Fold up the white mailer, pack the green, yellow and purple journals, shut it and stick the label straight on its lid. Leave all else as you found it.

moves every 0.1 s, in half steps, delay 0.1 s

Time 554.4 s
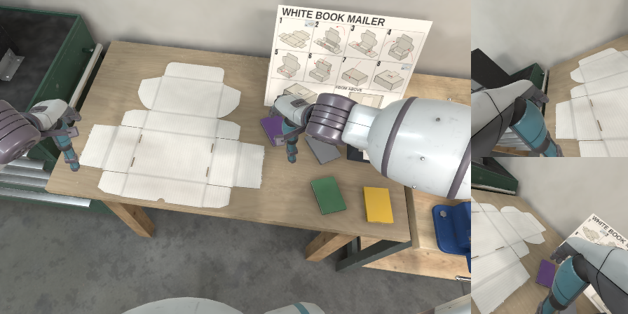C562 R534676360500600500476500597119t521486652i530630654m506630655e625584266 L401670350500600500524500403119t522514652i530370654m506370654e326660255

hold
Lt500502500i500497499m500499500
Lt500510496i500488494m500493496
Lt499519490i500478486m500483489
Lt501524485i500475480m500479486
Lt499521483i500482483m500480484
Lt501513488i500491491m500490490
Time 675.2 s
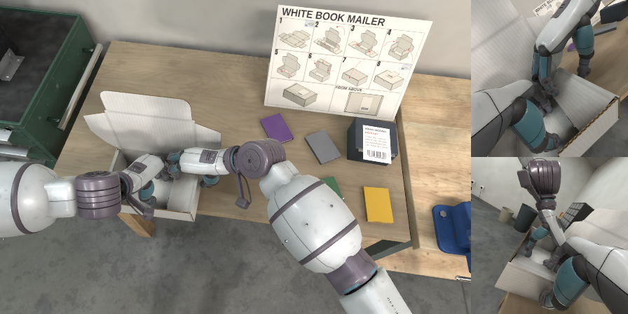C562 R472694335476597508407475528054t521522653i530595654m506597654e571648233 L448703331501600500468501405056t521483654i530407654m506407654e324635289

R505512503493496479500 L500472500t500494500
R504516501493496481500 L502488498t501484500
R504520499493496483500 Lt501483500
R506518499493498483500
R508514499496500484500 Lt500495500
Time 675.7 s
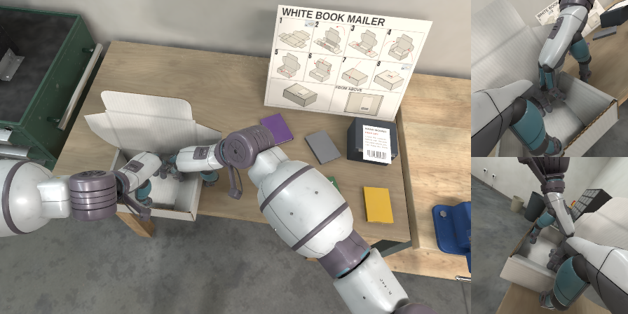C562 R474697336493600502403493525054t521522653i530595654m506597654e569644241 L447698331501600503468503405057t521484654i530406654m506406654e323633290

R508514497496500486500
R504514497496500486500
R500512498496500488500t500504500i500496500m500496500
R498510498497500492500
R498508498t500504500i500496500m500496500
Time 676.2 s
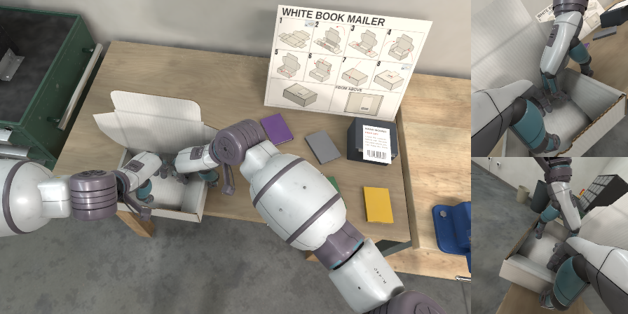C562 R476699336505600499403505525053t521522653i530594654m506596654e568642244 L448698331501600503468503405053t521479654i530406654m506406654e323633290

Rt500505499i500496500m500496500
Rt501507499m500496500
Rt501509499i500496500m500496500
Rt501509499i500495499m500495499
Rt500510499i500494499m501494499
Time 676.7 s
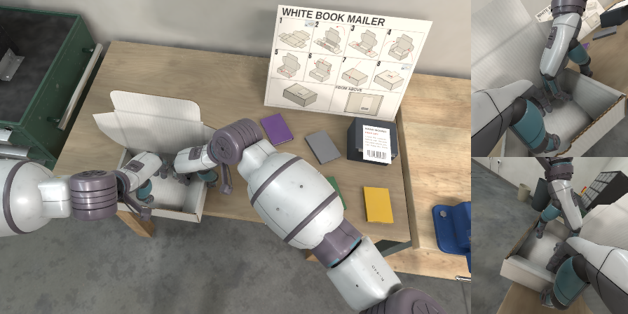C562 R476700335507600498403507525046t522525653i530590655m505593655e568642245 L448698331501600503468503405053t521479654i530406654m506406654e323633290

R498506498t500510498i500494498m501493498 L500504498
R497508496t500510498i500494499m500492498 L499504496
Rt500510498i500494499m500492498 L499504496
Rt501509498i500494499m500493498
R500502498t501510498i500494499m500493498
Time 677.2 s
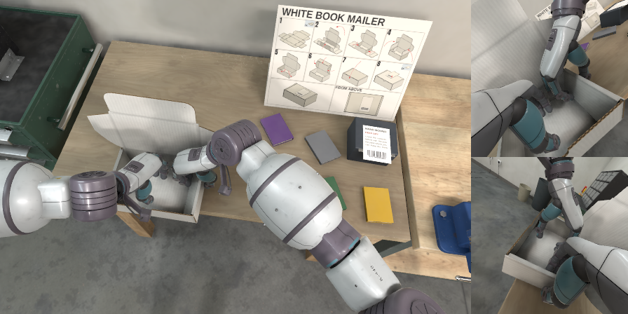C562 R476700335507600498403507525032t522533652i530584653m506587654e567642245 L448698331501600503468503405053t521479654i530406654m506406654e323633290

Rt501509499i500494499m500495499
Rt500509499i500493499m500495499
Rt500510498i500492499m500495499
R500502502t501512497i500491498m500493499 L500488500t500502500i500497500m500497500
R501502508t501514497i500490498m500493499 L496454501
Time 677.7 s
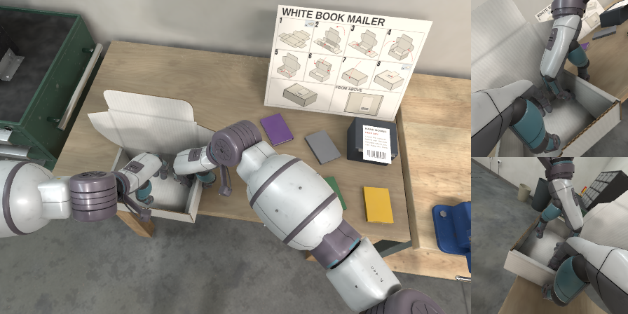C562 R476700335507600498403507525025t522537652i530581654m506583653e568642245 L447698331501600503468503405053t521479654i530406654m506406654e323633290

R502502516t501516496m500493498 L490422502500502500500m500498500e488460512
R504502528t501517496i499490498m501492498 L488410502e486452514
R505504536t501519495i499489497m501491498 L501424496499500496500t500502500i500498500m500498500e493468509
R507502544500500500500t502520494i499488496m500490497 L533456477502494484500t500506500i500494500m500495500e509504503
R507502545t502522493i500487496 L557482461504488473500t500509500i500491500m500491500
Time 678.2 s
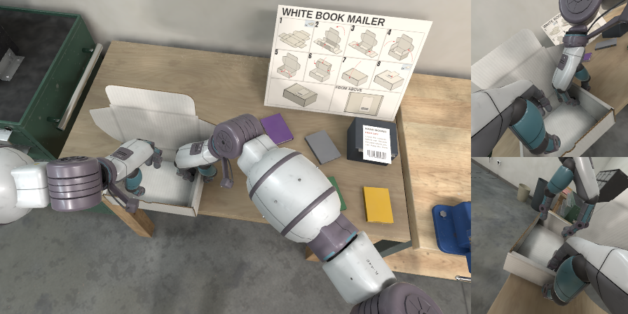C562 R477701342507600498403507524022t521537653i530578654m506581654e564642249 L447679330504600504468505405059t521481654i530402654m506402654e321625292

R506504542t502522493i500486496m500489496 L566498454506486471500t500511500i500490500m500490500
R505498536500498498500 L570498457507486469500t500511500i500489500m500489500
R504500526t502522493i500487496m501491497 L577506464506486471500t501511500i500489500m500489500e547560493
R500502516t502521493i500487496m501491497 L582520477505490477500t501509500i500491500m500491500e561556499
Rt501517494i499488496m501492497 L585536499504494487500e572548505
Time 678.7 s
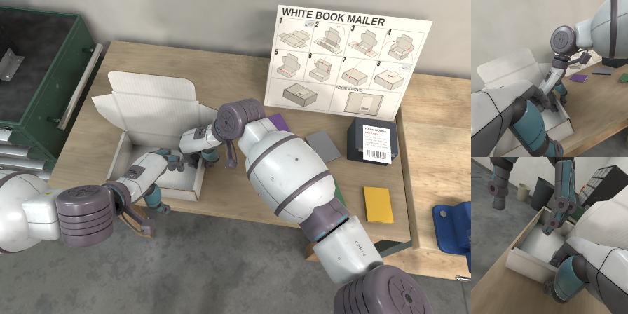C562 R478701350507600498403507523007t522546650i530572652m506575653e560641254 L465678321527596510482515403088t521496654i530387655m505388655e329638290

R502502502t501517494i499487495m500491497 L573542513e564536508
Rt501519493i499486495m500491497 L540524512
Rt502521492i500485495m500490497
hold
L496500499500500498500
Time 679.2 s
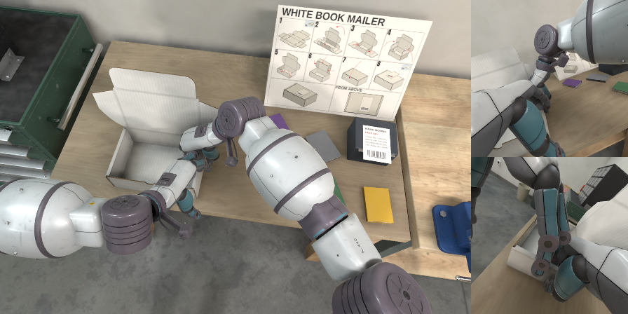C562 R478701352507600498403507523005t522547651i530570653m506573653e559641255 L479684322532594512485517403099t522502654i530382655m505382655e341645292

Rt502523491i499484494m501489496
hold
hold
hold
R502498500 L500498500
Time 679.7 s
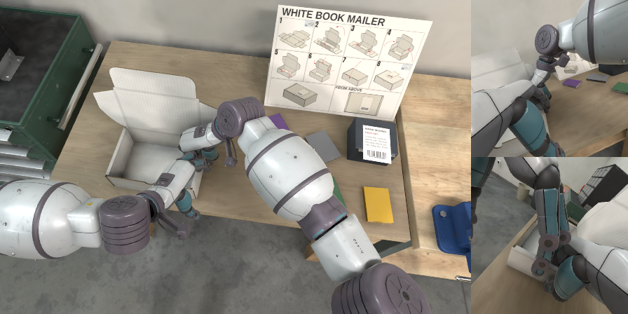C562 R478701352507600498403507523004t522546651i530570653m506572654e559641255 L479684322533594512486517403099t522502654i530382655m505382655e341645292

hold
hold
R500500500
hold
hold
L494508501500502500500
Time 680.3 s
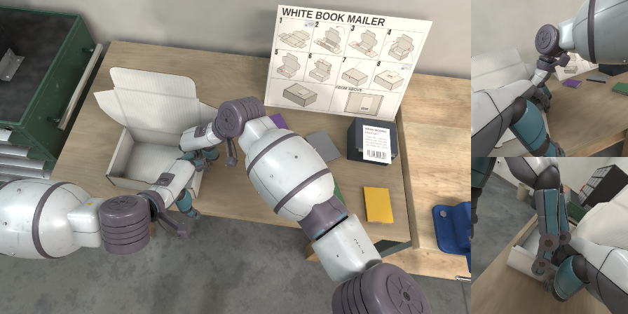C562 R479700351507600498403507523004t522546651i530570653m506572654e559641255 L479684322533594512485517403099t522502654i530382655m505382655e341645292

L486518502
L486528502500502500500
L492532501
L496542501
Rt501520493i500486494m500491496 L498550500e499514492
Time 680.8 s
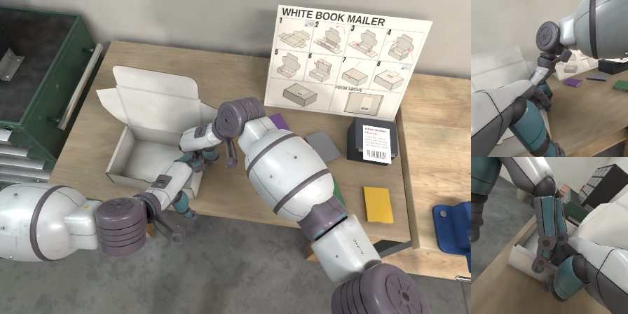C562 R479701351507600498403507523004t522547651i529570654m506572654e559641255 L477687322534593514484520403099t522502654i530382655m508382653e338646290

Rt500508497i500494498m500496498 L498550500
Rt501500500i500501500m501500500 Lm496501504
Rt501500500m500501500 L499542506m496503505
Rt502500500i500501500m500501500 Lm495504506
Rt501500500i500501500m500501500 Lm495505506
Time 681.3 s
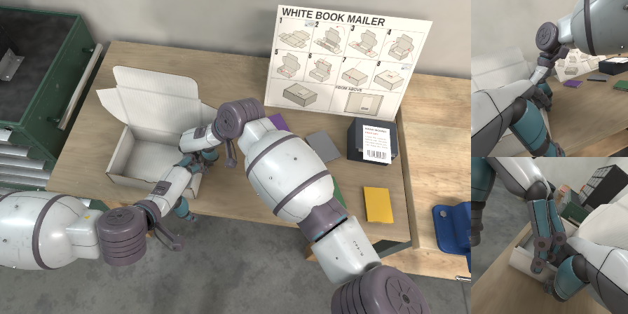C562 R478700351507600498403507524008t521544652i529572654m506573654e559641255 L477688321534592519485526405101t522502654i530382655m509379652e338648288

Rt501498500i500502500m500502500 Lm494505506
Rt501494500i500507500m500506500 Lm494506505
Rt500487500i500510500m500510500
Rt499489501i500511500m499510500 Lm493510503
Lm493511503
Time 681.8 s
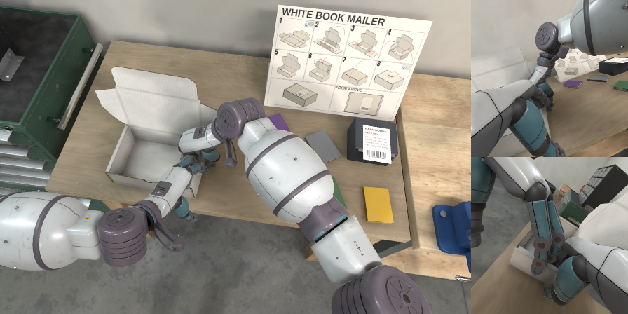C562 R478700351507600498403507523025t522535652i530580654m506581654e559641255 L477688322534592520484526405102t522502654i530382655m508377655e338649288

Lm492512503
Rt500499500 Lm493513503
Lm493514503
Lm494515502
Lm494515502
Lm495516502
